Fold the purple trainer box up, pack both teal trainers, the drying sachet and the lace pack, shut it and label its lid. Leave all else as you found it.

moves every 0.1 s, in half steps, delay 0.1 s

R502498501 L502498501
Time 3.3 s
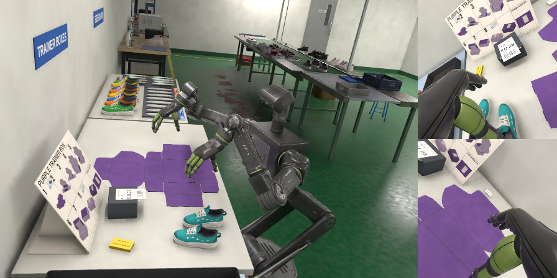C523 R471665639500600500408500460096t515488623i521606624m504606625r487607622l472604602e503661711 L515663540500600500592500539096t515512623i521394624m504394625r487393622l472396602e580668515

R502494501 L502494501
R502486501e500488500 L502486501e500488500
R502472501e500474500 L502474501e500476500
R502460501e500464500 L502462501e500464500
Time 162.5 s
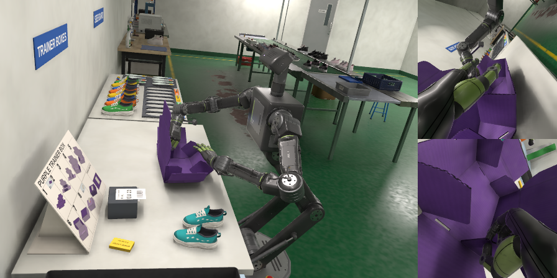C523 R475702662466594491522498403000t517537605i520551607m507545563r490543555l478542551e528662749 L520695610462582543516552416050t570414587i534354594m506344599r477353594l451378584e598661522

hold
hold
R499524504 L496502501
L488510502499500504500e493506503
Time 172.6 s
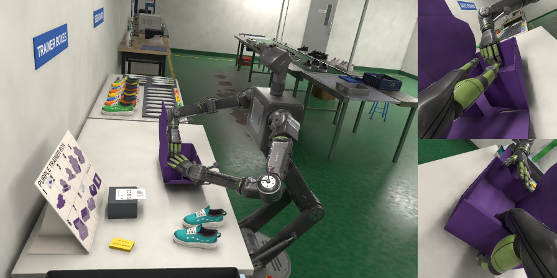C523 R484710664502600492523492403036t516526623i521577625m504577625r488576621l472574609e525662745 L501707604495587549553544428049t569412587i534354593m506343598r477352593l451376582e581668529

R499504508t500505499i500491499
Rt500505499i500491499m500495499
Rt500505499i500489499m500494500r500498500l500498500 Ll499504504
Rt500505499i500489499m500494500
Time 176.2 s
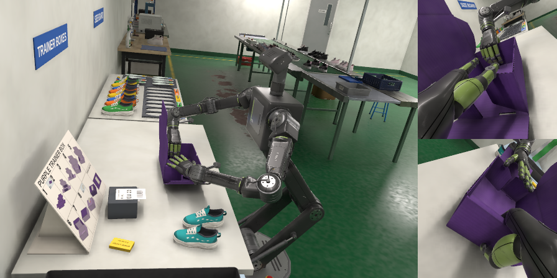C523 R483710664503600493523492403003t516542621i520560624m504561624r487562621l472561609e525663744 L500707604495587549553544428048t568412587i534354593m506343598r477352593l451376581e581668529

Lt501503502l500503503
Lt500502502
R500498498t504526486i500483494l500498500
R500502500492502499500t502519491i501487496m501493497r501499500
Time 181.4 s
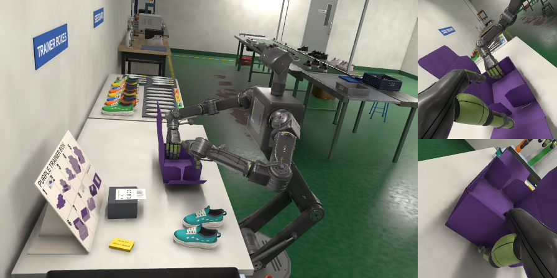C523 R483711664501599487523488404006t516538623i521558625m504559625r488560621l472560609e526664744 L504672580490592539524540412096t528500626i521390623m504387624r486382618l465388596e582651521

Lt493508498r501507502l505505504
L496500499t497500500i500502501m500503500r501504501l503503502
L498504486t498488501i500512501m500513500r500513500l502509505
L504512462502502500500t499485501r500513500
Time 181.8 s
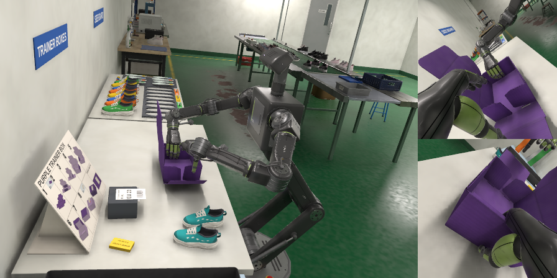C523 R483711664501599487523487404006t516538623i521558625m504559625r488560621l472560609e526664744 L504672580490592539524540412096t515510624i521396625m504395625r488394622l472396603e582651521

L507520446504504501500t500488500i500512500m500512500r500512500l500509504
L508520442t500490500i500512500m500512500r500513500l500510504
L508520442502502500500t500488500i500512500m500512500r500512500l500509502
L508520442502502500500t500487500i500512500m500512500r500512500l500515501
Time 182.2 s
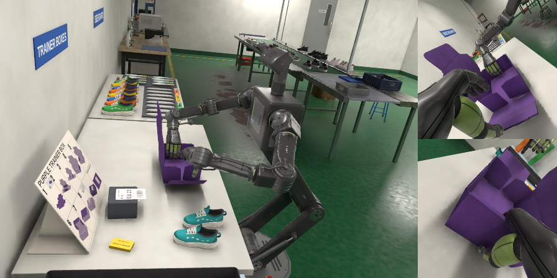C523 R483711664501599487523488404006t516538623i521558625m504559625r488560621l472560609e526664744 L506675570490591541523542412068t515495625i521412625m504410625r487410622l472408608e586651520

L505524444502504500500t500490500i500512500m500512500r500512500l500512500
L507530446t500491500i500512500m500512500r500512500l500511500
L505548460502502500500t500491500i500512500m500512500r500512500l500512500
L499570480t500490500m500512500r500511500l500511500
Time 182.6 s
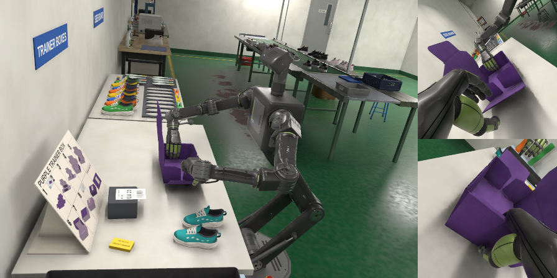C523 R483711664501599487523488404006t516538623i521558625m504559625r488560621l472560609e526664744 L508681557490590542521544412038t515481625i521428626m504426625r487427622l472424609e588651520

L493570507t500491500i500506500m500506500r500505500l500505500e493518507
L489550531t500499500i500501500m500501500r500501500e493516507
L486512550500500500500i500497500m500496500r500496500l501496500e493510505
L483476564504500501500t500500499i500499500m500499500r500499500l501499500
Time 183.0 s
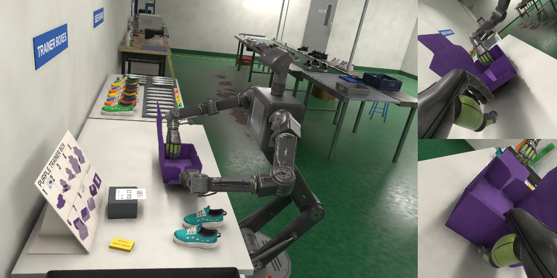C523 R483711664501599487523488404006t516538623i521558625m504559625r488560621l472560609e526664744 L508694557490590543520544413019t515471625i521437626m504436626r487436622l472434609e587655521

L480458572504500501500t500511500i500488500m500488500r500488500l500488500
L479458578506500501500t500509500i500490500r500491500l500492500
L477470579506500501500t500510500i500490500m500486499r500490500l500490499
L476482581508500501500t500510500i500489500m500485499r500490500l500487500
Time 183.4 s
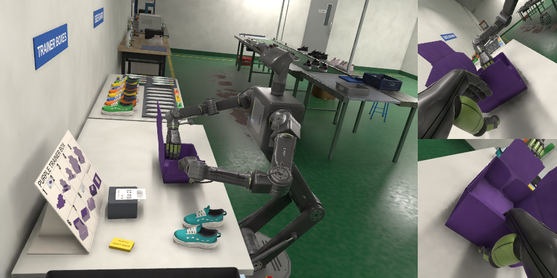C523 R483711664501599487523488404006t516538623i521558625m504559625r488560621l472560609e526664744 L504686575489588547519548414041t515480625i521425626m504424626r487425622l472423610e585657522

L478494584510500502500t500510500m500486499r500491500l500491500
L478508582508500501500t500514500i500489500m500483499r500489500l501492498e475524518
L480522572510500502500t500509500i500492500m500488499r500492500l500495498
L482532560512500502500t500513500i500487500m500487499r500492500l499490497
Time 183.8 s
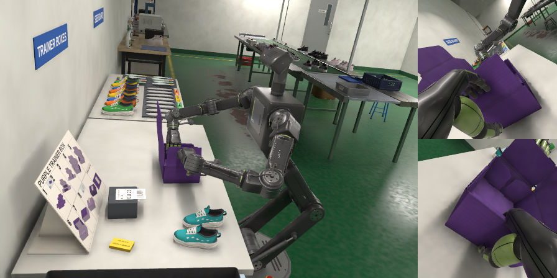C523 R483711664501599487523488404006t516538623i521558625m504559625r488560621l472560609e526664744 L500686592488585552519553417070t515495625i521412626m504406624r487412622l473413610e579661526

L486534550516498503500t500496499i500503499m500511501r500504500l499502500
L486528548523498506500t500492499i500509499l500504500
L487522542t500491499m500513501r500511500l500504500
L488516535494500499500t500495500i500505500m500507501r500505500l499499499
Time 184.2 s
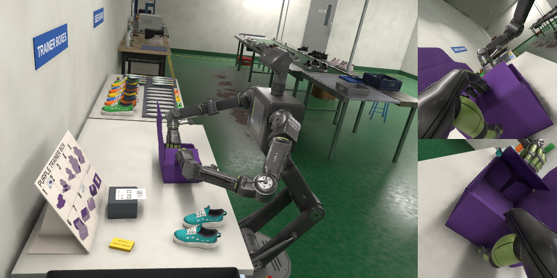C523 R483711664501599488523488404006t516538623i521558625m504559625r488560621l472560609e526664744 L498691602486578562518563424067t515494624i521413625m504410625r487413622l473415610e576670532

L491512529477500494500t500495500i500504500m500505500r500503500l499497498
L492510521467500490500t500495500m500501500r500499500l499498498
L493514517463500490500t501493500i500504500m500501500r500504500l499502498e465462492
L494518513465500492500t500501500i500501500m500499500r500501500l500501499e464464496
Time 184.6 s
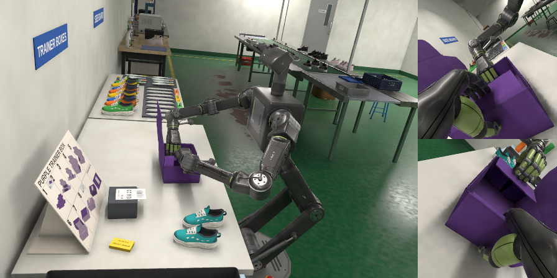C523 R483711664501599487523488404006t516538623i521558625m504559625r488560621l472560609e526664744 L496694609489587549520550415054t515488624i521419625m504417625r487418622l473417610e571669533

L494526509465500492500t500496500i500502500m500502500r500505500l500504499
L497536508463500490500t500493500i500502500
L498544500463500490500
L499550494465500490500t501493499i500504500m500502500l500501500
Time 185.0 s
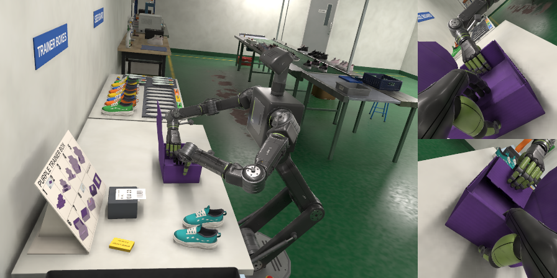C523 R483711664501599487523488404006t516538623i521558625m504559625r488560621l472560609e526664744 L496700609495597523522524405050t515485624i521421625m504419625r487423622l473422609e564662533

L500544490477500494500t501494499i500505500m500503500r500502499l500502500
L501538484488500498500t500496500i500505500m500503500r500503499l500503500
L501528484494500499500t500496500i500504500m500503500r500501500l500503500
L500516488t500496500i500504500m500503500l500503500
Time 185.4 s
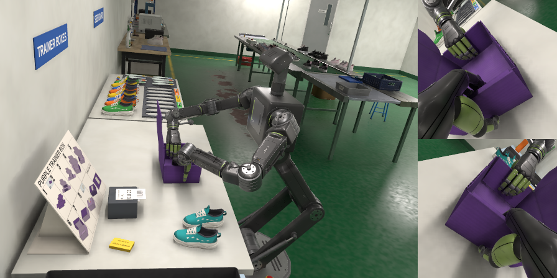C523 R483711664501599487523487404006t516538623i521558625m504559625r488560621l472560609e526664744 L497709606498600509523509403040t515478624i521425625m504422625r487425621l473424609e561662535

L498500502500500500500t500494499i500505499m500504500r500501500l500503500
Lt500494499i500506499m500504500l500503500
Lt500493499i500507499m500504500l500503500
Lt500494499i500507499m500503500r500501500l500503500
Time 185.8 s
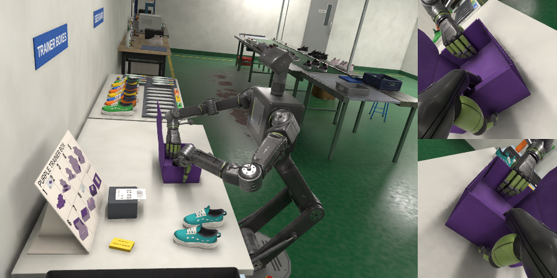C523 R483711664501599487523488404006t516538623i521558625m504559625r488560621l472560609e526664744 L497709606498600508523509403031t516473623i521427625m504426625r487426621l473428609e561662535

Lt500493498i500508499m500504499r500501500l500503500
Lt501491498i500508499m500504499r500501500
L496498499t501490498r500501500l500502500
L499502496t501489498i499508499m500503500r500502500
L500506490498500500500t501487497i499510498m500504500l500502500
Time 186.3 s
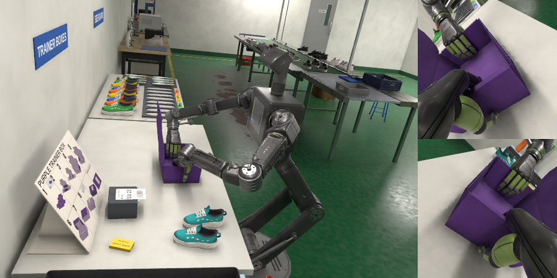C523 R483711663501599488523488404006t516538623i521558625m504559625r488560621l472560609e526664744 L497709606498600508523509403024t516470623i521431625m504430624r487427621l473431609e561662534

L500506490496500497500t501487496i499512497m500506499r500502500l500502500
Rt500508498i500495499 Lt501487495i500514496m500508498r500502500l500501500
Rm500498500 Lt501486495i500515496
Rm500498499 L499506492498500500500t501485495r500502500l500502500
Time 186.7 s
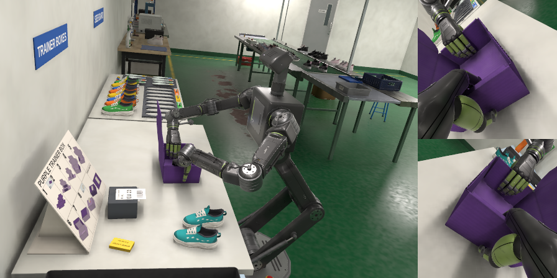C523 R483711664501599487523487404006t516538623i521559625m504559625r488560621l472560609e526664744 L497709605498600508522508403022t516467623i521431625m504430625r487429621l472432609e561662534

Lt501484494i499515496r500502500
Lt502484494m500507498r500502500
Rt500508497 Lt502483494i499515496m500507498r500503500l501502500
hold
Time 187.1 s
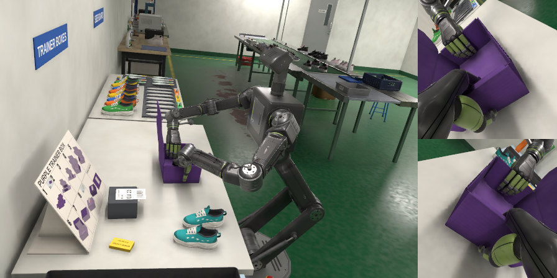C523 R483711664501599487523488404005t516538624i521558625m504559625r488560621l472560609e526664744 L497710605498600507522508403019t516466622i521432625m504431625r487431621l472433609e562662534

Lt502480493i500517496m501508498r500503499
Lt502479492i500517495m501508498r500503499l500502500
L498506498t502478491i500517495m500508498
L495506503t502477490i499517494m500508498l500502500
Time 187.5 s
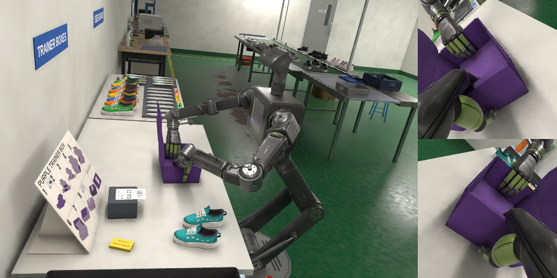C523 R483711664501599487523488404005t516538623i521558625m504559625r488560621l472560609e526664744 L497710605498600507522508403015t516464622i521435625m504434624r487433621l473435609e562662534

L495506507t502476490i499517495r500502500
Lt503474489i499516495l500502500
Lt503473487r500502500
Lt503472486r500502500l500502500
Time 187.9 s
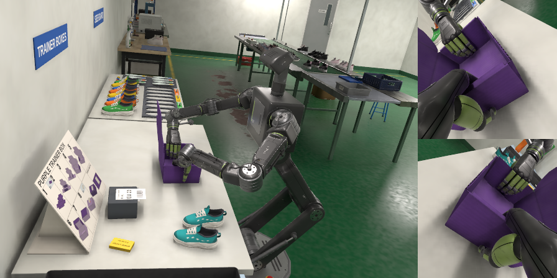C523 R483711663501599488523488404005t516538623i521558625m504559625r488560621l472560609e526664744 L497710605498600507523507403009t516464623i521440624m504439623r487435621l473437609e561662534

Lt503471486i499514495m500504499r501503500
Lt503471486m500505499l500502500
Lt503470485i499515494m500505499r500503499
Lt504469484r500503499l500502500
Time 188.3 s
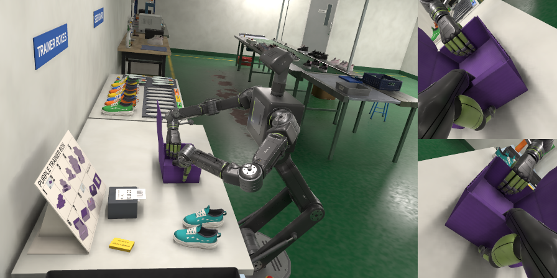C523 R483711663501599488523488403006t516538623i521558625m504559624r488560621l472560609e526664744 L497710604498600506523507403004t516461622i521443624m504441623r488439621l473439609e561662534

Lt504469483i500516493m500505498
Lt504468482l500502500
Lt504467482i499517493
L496506510504500501500t503473486i498514494m500503498r500501500
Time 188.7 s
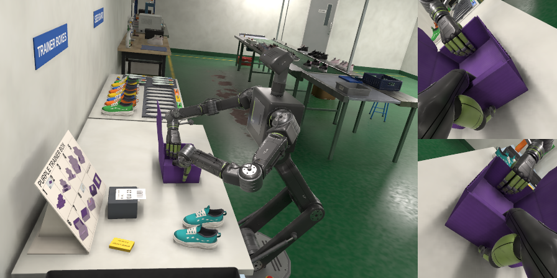C523 R483711663501599488523488403006t516538623i521558625m504559624r488560621l472560609e526664744 L497710604498600506523507403003t516461622i522443624m504442623r488441620l473441609e561662534

L497512506512500502500t501479491i498510496m500501500r500500501
L497518504514500502500t501484494i499507498m500500501r500499501
L497524504t500487495i500505498m500499501
L497528506504500499500t501489496m500501499r500501500
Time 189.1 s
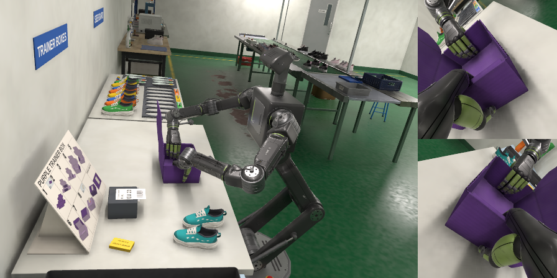C523 R483711663501599488523488403006t516538623i521558625m504559624r488560621l472560609e526664744 L497710604496599513522513403005t516462622i521443624m504441624r488440621l472440610e563663534

R501540506 L497530506504500499500t501490497i500504498m500500499
L497532504506500499500t501491497i499503499
L500534502510500500500t500491498m500499501
L500536500514498498500i500502500
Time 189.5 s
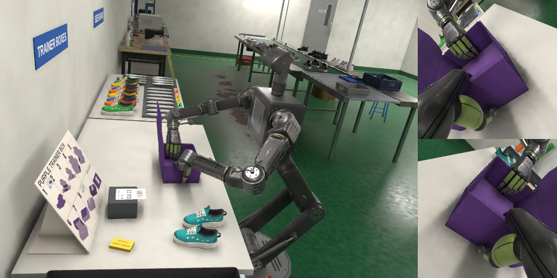C523 R483711664501599487523488404005t516538623i521558625m504559624r488560621l472560609e526665744 L497711604495599516521517404007t516465623i521444623m504441623r488441621l472441609e564664534

L500536498512498498500t500490497i500501500
R503540507507500497500 L501538496
L500540498501498494500t500488497
L500540498495498493500
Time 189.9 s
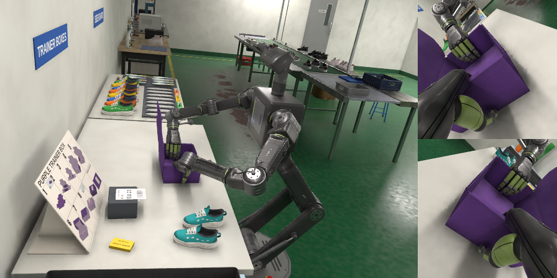C523 R483711664501599488523488404005t516538623i521558625m504559625r488560621l472560609e526665744 L496711605494598520520521404010t516468624i520445624m504441624r488441621l472441609e565665534

L502538500491498492500t500489497m500499500
L502538502491498492500
L502538502491498492500
L502538502493500493500
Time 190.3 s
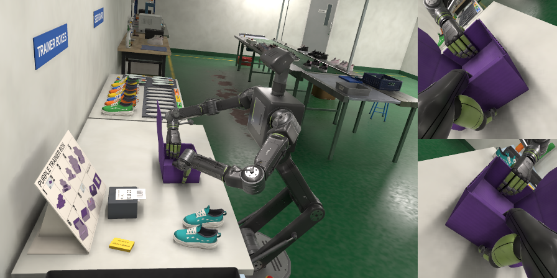C523 R483711664501599488523488404005t516538623i521558625m504559625r488560621l472560609e526664744 L496712605495599513522513403008t516465624i520445624m504440624r488441621l473442609e564664534

hold
hold
R503526505 L504518501
R501512508 L503506505
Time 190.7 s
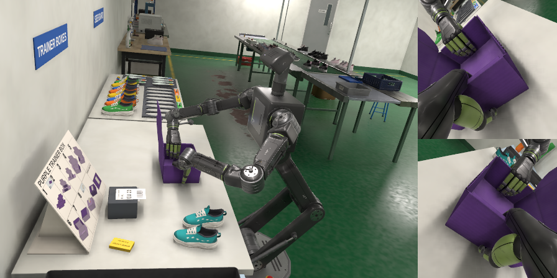C523 R483711664501599488523488404005t516538623i521558625m504559625r488560621l472560609e526664744 L496712604495599510522511403008t516465624i520444624m504440624r488441621l472442609e563664535

R498504524 L496500524i500501500
R493500541 L493496543
R491500555 L491498557t501490497i500502499m500501500
R492500561 L490498563m500502500
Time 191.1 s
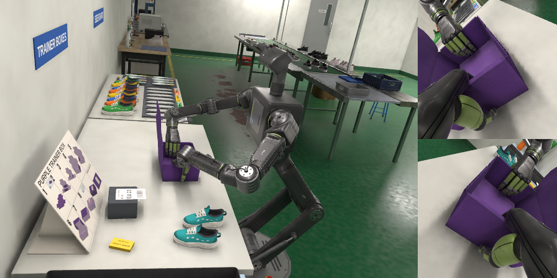C523 R481711669502599490523489403006t516539623i521559626m504560625r488560621l472560609e527663746 L495712610497600510522510403008t515465624i520444624m504440624r488441621l472442609e560664536

R492500563 L490498563
R490500561 L490498561i500502500
R488500559 L488498559
R488500559 L488500559t501490497
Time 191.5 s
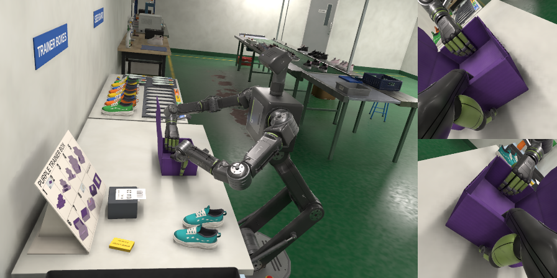C523 R479711683502599490523490403005t516538623i521559626m504559625r488560621l472560609e530661751 L492712624498600510522510403007t515465624i521444624m504442624r488441621l472442609e553666544

R488500559 L489500557i500503499
R488500561 L488500559t501489497e469502538
R488500559e504486513 L489500557m500501500
R488500561 L489500557
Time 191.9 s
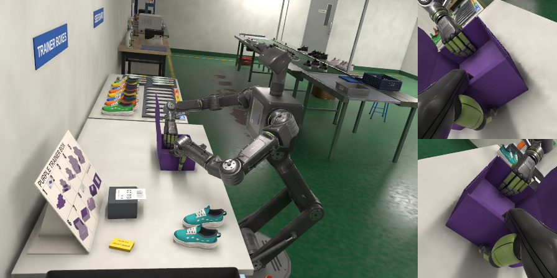C523 R476711696503599490523489403005t516539623i521559626m504559625r488560621l472560609e532660755 L489712636498600509522510403007t515465624i521444624m504442624r488441621l472442609e546667552

R488500559 L489500557
R489498555 L488500551
R494498536 L493500531t502490497
Li500504499
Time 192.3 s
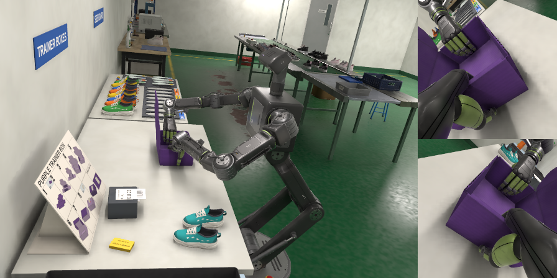C523 R473711708503599490523489403005t516539623i521559626m504560625r488560621l472560609e533657757 L487712648498600509522509403006t516464624i521444624m504442624r488441621l472442609e540668562

L503500496
Li500505498l500501500
Lm500501500
hold
R500496498 Lt502490497
hold
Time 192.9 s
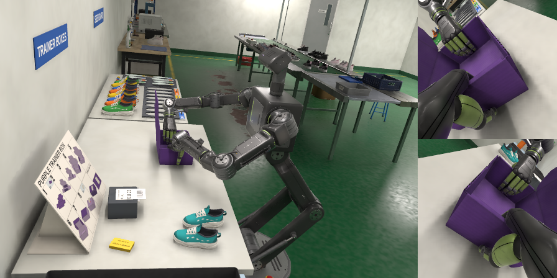C523 R473711708503599490523490403005t516539623i521559626m504560625r488560621l472560609e533657757 L486712649498600509522510403006t516464624i521444624m504442624r488441621l472442609e540668563

hold
hold
L503496496498498498500t501495499i500503500
L502490498494498497500t500499500i500500501
R502498500 Lt500502500i500498500m500498500r500498500l500498500
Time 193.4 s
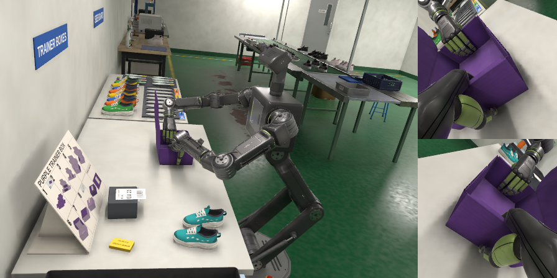C523 R473711708503599490523490403005t516539623i521559626m504560625r488560621l472560609e533657757 L486711649498600508522509403006t516464624i521444625m504442625r488441621l472442609e539667563

L502488498500500500500t500504500i500496499m500495500r500495500l500497500
L502456498t500511500i500489499m500489500r500489500l500486500
L502420498500498500500t499517500i500480499m500484500r500488501l499485500
L502402498500496500500i500484500m500487500r500488501l499485500
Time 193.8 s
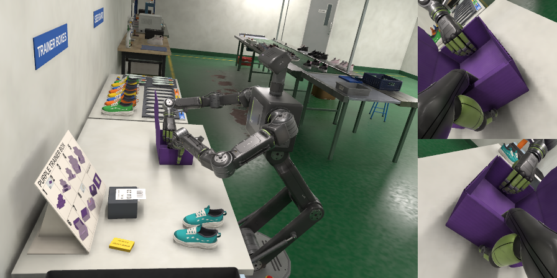C523 R473711708503599490523490403005t516539623i521559626m504559625r488560621l472560609e533657757 L487709649499600506523507403013t516467624i521440625m504439625r488437621l472439610e538665563

L503404496500494500500t499503500i500497501m500497501r500497500l500496499
L504416487500488500500t500503500i500498501m500497500r500495500l501495499e488456484
L506430475500482500500t500504500i500498500m500496500r500495500l501495500
L509458461500474500500
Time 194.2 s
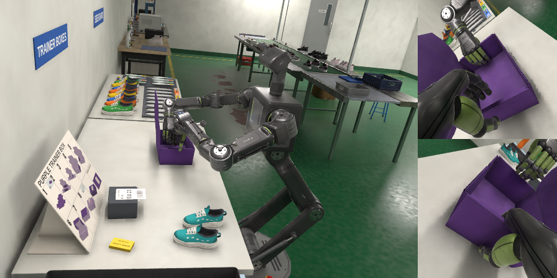C523 R473711709503599490523490403005t516539623i521559626m504559625r488560621l472560609e533657757 L487687648498600506528507404041t515481624i521425625m504426625r488425621l472423609e535656560

L510482453500466500500t500504500i500497500m500496500r500497500l500497500
L512496451500464498500m500498500
Rt501506498i500495498 L512498451500464498500t500503500i500497500m500498500r500497500l500498500
R502492498504502501500t500502500i500498500m500499500 L510498451500466500500
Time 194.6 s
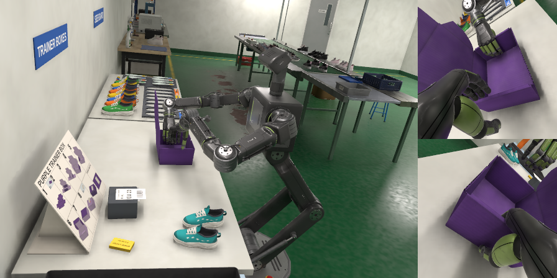C523 R473711708503599490523490403005t516539623i521559626m504559625r488560621l472560609e533657757 L488682638497600506550507413051t515486624i521420625m504420625r488420622l473418609e539653551

R503490496506504501500t500499500i500501500m500501500r500501500l500501500 L510496449498466500500t500502500i500498500m500498500r500497500l500498500
R503492496506502503500t500497500i500503500m500503500r500504500l500503500 L510498451498464498500m500498500
R502488498t500495500i500505500m500506500r500506500l500506500 L510498451500464498500t500502500i500498500m500497500r500498500l500498500
R500454500500502500500t500482500i500518499m500516500r500514500l499515500 L508498453500464500500
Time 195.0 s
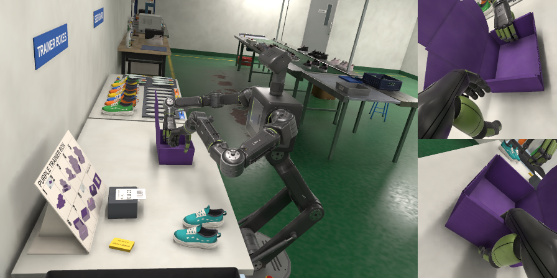C523 R473710708502600493522492403008t516537624i521560626m504560625r488561621l472561609e534656758 L490681629496600505568506427055t515488624i521418625m504418625r488417622l473415609e546653543

R500418500500504500500t500483501i500515500l499516500 L504496454498466500500t500503500i500497500m500498500r500498500l500498500
R502400498500504500500t500487500r500509500l501511500 L501496458498466500500
R505400495500504500500t500495500i500501500m500502500e492464509 L499498459500464500500t500503500i500497500m500498500r500497500l500499500
R511418471500508500500t500496500i500502500m500502500r500504500l501503500e497470508 L492498460500464498500m500498500l500498500
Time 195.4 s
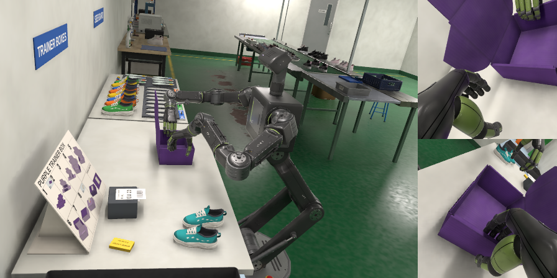C523 R473696708501600493520493402042t515519624i521577626m504576625r488575621l472578609e534652760 L490681618495600504587506451061t515491624i521415625m504416625r488415622l473413609e550653539

R517438444500514498500t500495501i500504500m500504501r500505500l500504500 L488498462498464498500t500503500i500498500m500497500r500498500l500497500
R526464419502520498500t500495500i500505500m500505500r500505500l500505500 L484498465498464500500
R530484402502522500500t500495500i500505500m500505500r500504500l500504500 L483498469498466500500t500502500i500498500m500497500r500498500l500499500
R533494396500522500500t500495500i500505500m500505500r500504500l500504500 L479496470498466500500
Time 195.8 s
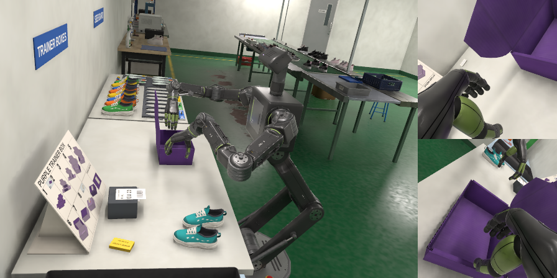C523 R476682698501600494510494401051t515514625i521580626m504580625r488581621l472583609e533647761 L487681610495600502597505477066t515494624i522413625m504413625r488412622l473411609e552653538

R534496394500524500500t500495500i500505500m500505500r500505500l500504500 L474496471500464500500t500502500i499497500m500498500r500497500l500497499e484494512
R533496396500524500500t500495500i500504500m500505500r500505500l500504499e476504476 L472498475500464500500
R533494396500522500500t500495500i500505500m500505500r500505500l500503499 L469498477498466500500t500503500i500497500m500498500r500497500l500498499
R532494394500522500500t500495500i500504500m500504500r500505500l500504499 L465496478498466500500
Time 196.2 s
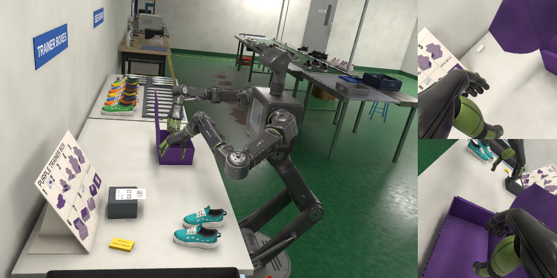C523 R483681675501600495492495400064t515508624i521586626m504586625r488587621l472589609e529649757 L482681604496600501600504503071t515496624i521410625m504410625r488409622l473408608e549653540

R532496394500524500500t500494500i500505500m500505500r500506500l499507498 L463496480500464500500t500503500i500498500m500497500r500498500l500497499
R533496398500524502500i500504500m500504500l500506498 L461498481500464500500
R533494396500524502500t500494500i500506500m500506500r500505500l500505498 L458498483498464500500t500503500i500498500m500497500r500498500l499495498
R533494396500524500500r500504500l500504498 L458496483498464500500l499498499
